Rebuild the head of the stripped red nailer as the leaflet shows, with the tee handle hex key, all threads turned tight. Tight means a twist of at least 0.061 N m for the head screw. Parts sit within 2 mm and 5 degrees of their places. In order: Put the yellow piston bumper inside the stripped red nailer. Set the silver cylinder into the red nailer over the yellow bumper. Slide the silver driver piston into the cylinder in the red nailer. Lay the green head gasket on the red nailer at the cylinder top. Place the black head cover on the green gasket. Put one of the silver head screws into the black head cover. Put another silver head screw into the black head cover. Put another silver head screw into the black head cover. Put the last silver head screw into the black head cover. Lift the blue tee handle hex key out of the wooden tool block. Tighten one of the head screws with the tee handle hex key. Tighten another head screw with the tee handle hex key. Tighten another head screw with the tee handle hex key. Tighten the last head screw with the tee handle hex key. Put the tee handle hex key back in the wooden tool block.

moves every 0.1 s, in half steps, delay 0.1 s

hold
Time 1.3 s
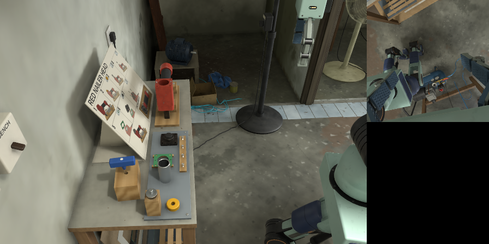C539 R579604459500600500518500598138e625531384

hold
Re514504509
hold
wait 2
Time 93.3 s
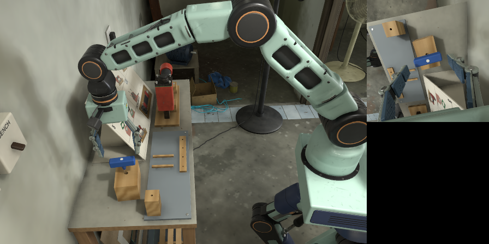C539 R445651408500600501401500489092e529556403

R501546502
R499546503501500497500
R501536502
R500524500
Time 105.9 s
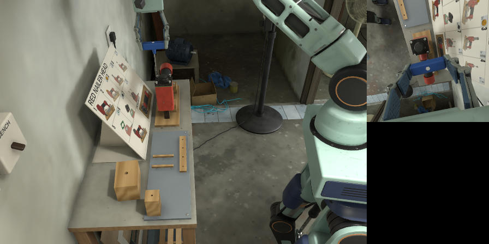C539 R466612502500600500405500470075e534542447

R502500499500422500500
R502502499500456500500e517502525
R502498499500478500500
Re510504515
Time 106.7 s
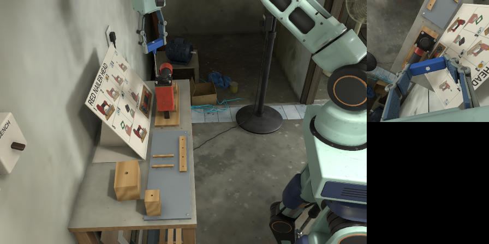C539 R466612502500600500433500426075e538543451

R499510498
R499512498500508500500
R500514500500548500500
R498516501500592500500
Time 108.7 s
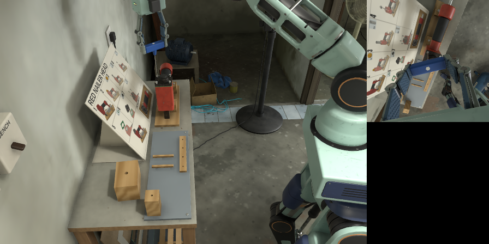C539 R466614503500600500593500537075e530545442

R497516499500616500500
R497516499500618500500
R497516499501618502500
R497516499499618503500
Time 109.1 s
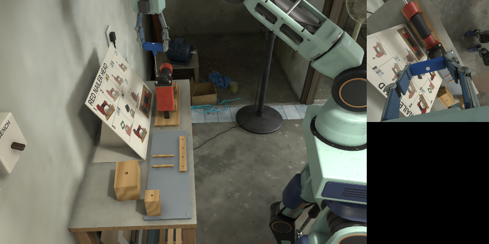C539 R466614502500600500588500452075e528545440

R497516499498618501500
R497516499500610500500
R497516499500568500500
R497516499500526500500
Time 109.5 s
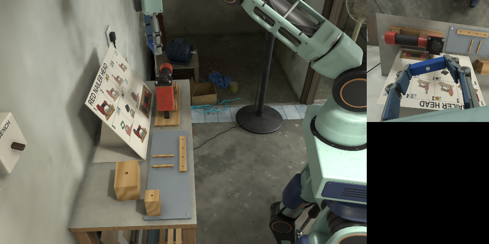C539 R466614502500600500525500403075e526546438

hold
hold
R498504501
R500492500498492501500
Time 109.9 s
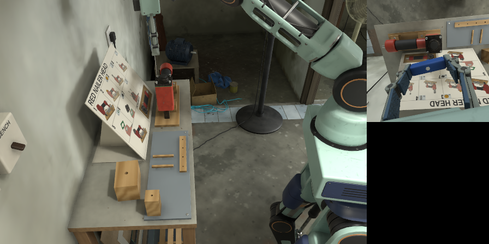C539 R466614502500600500520500402075e526546438

R500490500500452500500
R501492502500410500500e502500504
R498498501500392500500
R498502501500388500500
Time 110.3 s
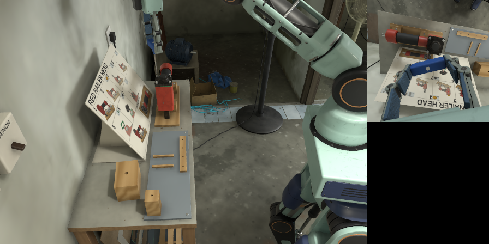C539 R466612502500600500562500421075e527545439

R500500500500386500500
R500498500500388500500
R498500501500388500500
R498500501500390500500
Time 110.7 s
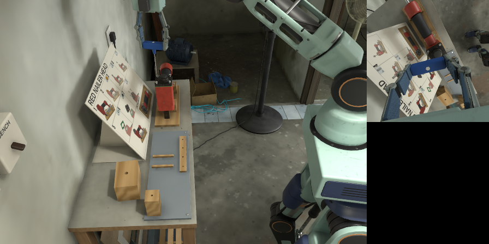C539 R466612502499600500600501496075e529544441

R500500500500388500500
R499500498500386500500
R499502498500388500500
R499500498500388500500
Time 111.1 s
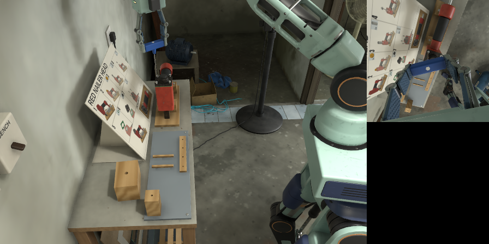C539 R466612502499600500569501573075e531544443

R500500500502388499500
R500500500500388500500
R499500498500388500500
R502500499500388500500
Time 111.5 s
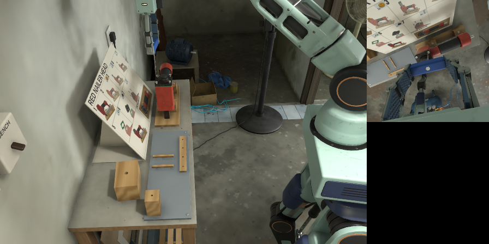C539 R466613502500600500490500600075e533543446

R501498497500386500500
R502500499500386500500
R500500500500388500500
R500500500500390500500
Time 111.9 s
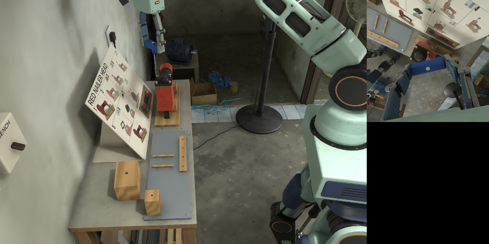C539 R466613502500600500418500557075e535543448

R502500499500388500500
R503500501502388499500
R501500502500388500500
R500500500500394500500
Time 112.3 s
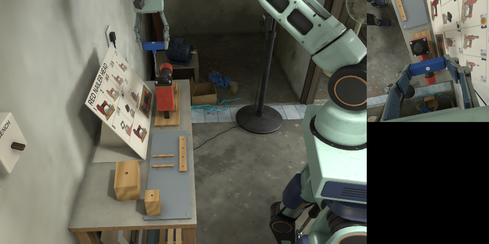C539 R466612502500600500403500475075e537543450

R501500502500422500500
R500498500500456500500
R500500500500480500500
hold
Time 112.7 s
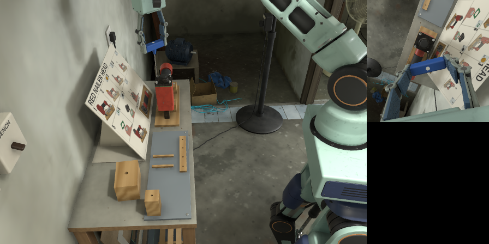C539 R466613502500600500428500431075e538543451

hold
R500498500500500500500
hold
R500500500
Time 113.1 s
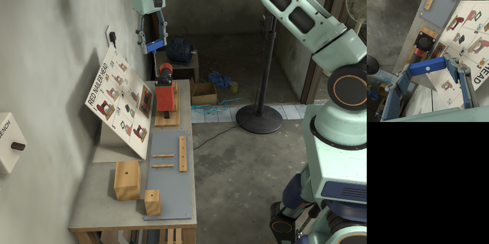C539 R466613502500600500428500430075e538543451

R500502500
R501504502
R501508502
R501512502500506500500
R500510500500548500500
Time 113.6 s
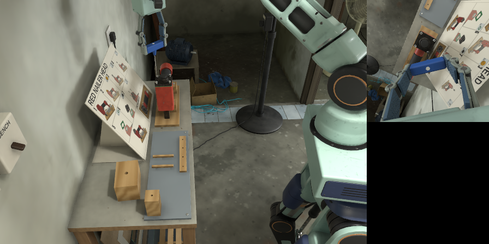C539 R466614502500600500427500432075e538543452

R499508498500594500500
R499508498500614500500
R497508499500616500500
R497508499500616500500
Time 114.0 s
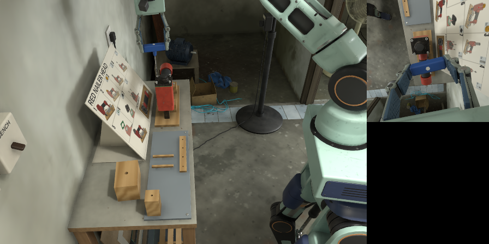C539 R466614502500600500400500504075e536543449

R497508499500616500500e484502482
R497508499500616500500e482502482
R496508500500618500500
R496508500500618500500
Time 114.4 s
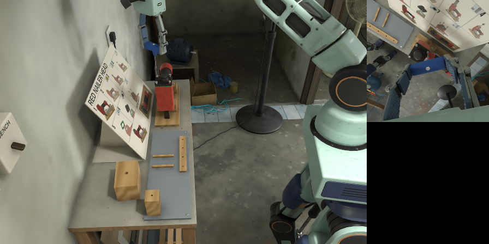C539 R466614502500600500439500580075e534543446

R496508502500618500500
R496508502500618500500
R498508501500618500500
R498508501500618500500
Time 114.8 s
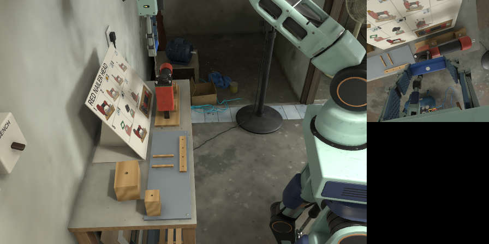C539 R466614503500600499523500597075e531544444

R498508501500620500500
R498508501502618499500
R498508501502618499500
R501508502500618500500
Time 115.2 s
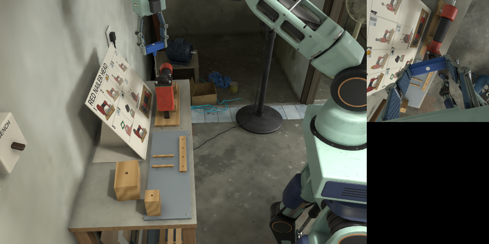C539 R466614503500600500591500543075e529545442

R501508502501618502500
R500508500502618499500
R498508501502616499500
R500508500500618500500
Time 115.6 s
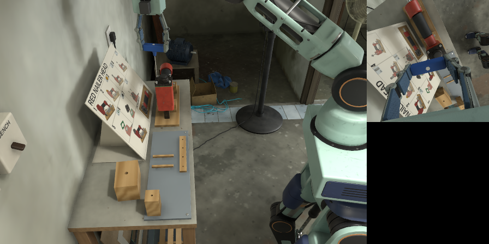C539 R466614503500600500590500457075e528545440

R500508500500620500500
R500508500500620500500
R500508500500610500500
R499508498502570499500
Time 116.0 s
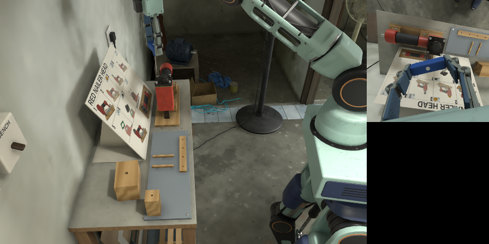C539 R466615503499600500525500403075e526546438

hold
R498508501499504498500
hold
hold
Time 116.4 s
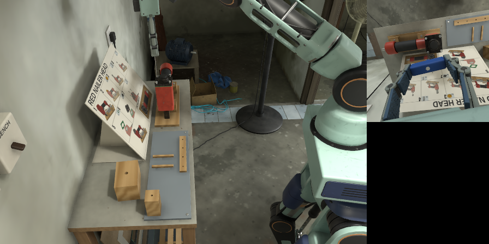C539 R466615503500600500515500401075e526547438

R500494500
R499484498500492500500
R500482500500452500500
R500492500500410500500
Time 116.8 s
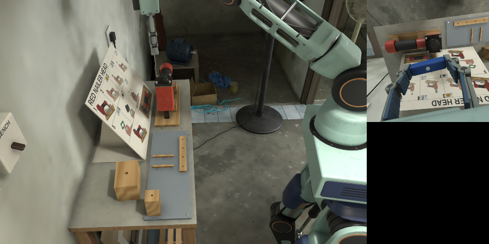C539 R466612502500600500530500405075e526546439

R498502501500392500500
R498502501500390500500
R500500500500388500500e503500505
R500498500500388500500
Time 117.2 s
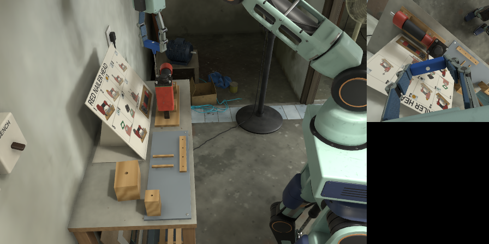C539 R466612503500600500591500458075e528545440

R497500499500388500500
R500500500500388500500
R500500500500388500500
R499498498500388500500
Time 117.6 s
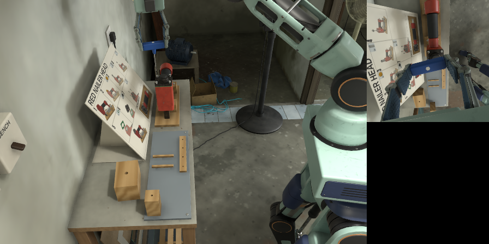C539 R466612503499600500591501541075e530544442

R499500498499386498500
R500500500499386498500
R500502500500388500500
R501500497500388500500
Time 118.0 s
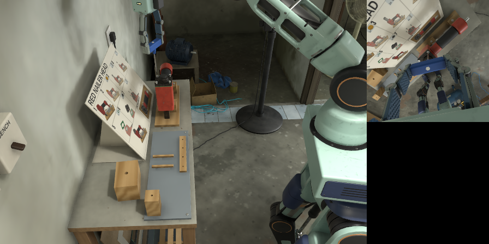C539 R466613503500600500528500596075e531544444

R501500497500388500500
R500500500500388500500
R500500500500388500500
R499498498500388500500
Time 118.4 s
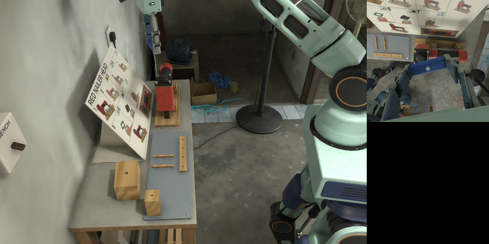C539 R466613502500600500445500583075e534543446

R502498499500390500500
R502500499500386500500
R501500502500388500500
R500500500500388500500
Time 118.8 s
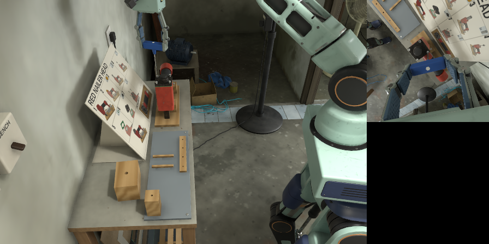C539 R466612502500600500401500513075e536543448

R503500501500388500500
R503500501500394500500
R500500500500422500500
R500500500500454500500
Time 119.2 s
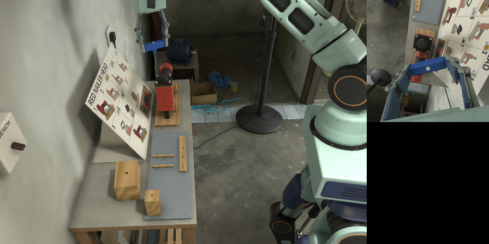C539 R466613502500600500418500442075e538543451

R500500500500480500500
hold
hold
R500500500500500500500
R500504500
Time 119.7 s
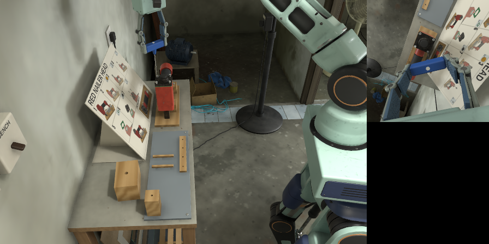C539 R466613502500600500424500435075e538543451

R500510500
R500512500500508500500
R500510500500548500500
R500508500500592500500
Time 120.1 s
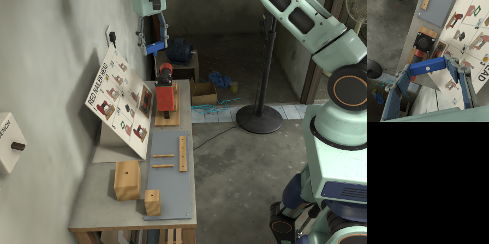C539 R466614502500600500415500447075e538543451

R497508499500614500500e484500483
R497508499500616500500
R497508499499618498500
R497508499500618500500
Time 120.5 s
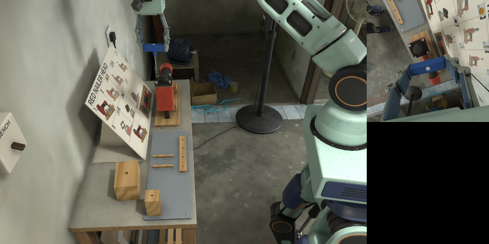C539 R466614502500600500405500531075e535543448

R497508499500616500500
R496508500500618500500
R496508502500618500500
R496508502500618500500
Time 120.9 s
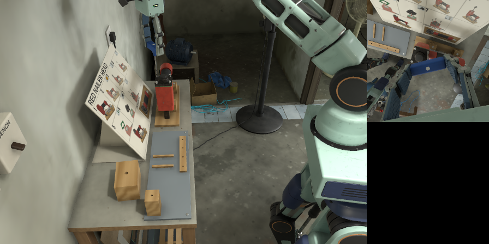C539 R466615502500600500464500593075e533543445

R498508501500618500500
R498508501500616500500
R498508501500618500500
R498508501502618499500
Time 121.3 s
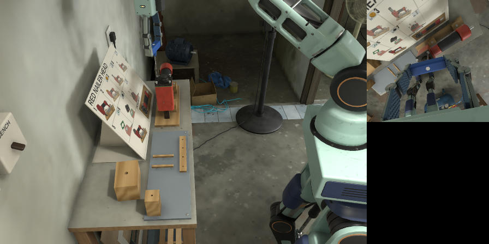C539 R466615503500600499550501587075e531544444

R498508501502618499500
R499508503500616500500
R499508503500618500500
R501508502500618500500
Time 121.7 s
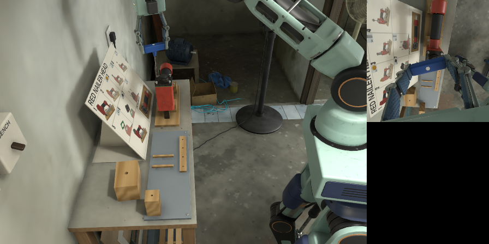C539 R466615503500600499599500515075e529546442

R500508500502618499500
R500508500502620499500
R500508500502618499500
R500508500500618500500
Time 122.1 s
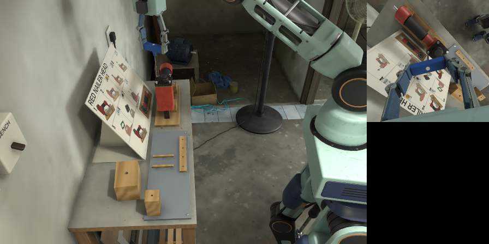C539 R466615503500600500575500433075e527546439

R500508500500620500500e484510486
R500508500501608497500
R499508498501568497500
hold
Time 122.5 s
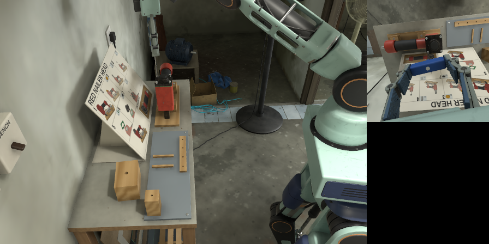C539 R466615503500600500510500401075e525547437

R500508500500504500500
hold
hold
R500496500
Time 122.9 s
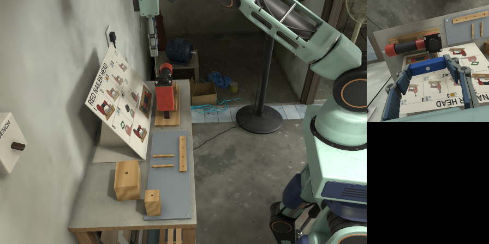C539 R466615503500600500508500400075e525547437

R500486500500492500500
R500484500500452500500
R500490500500410500500
R498498501500390500500
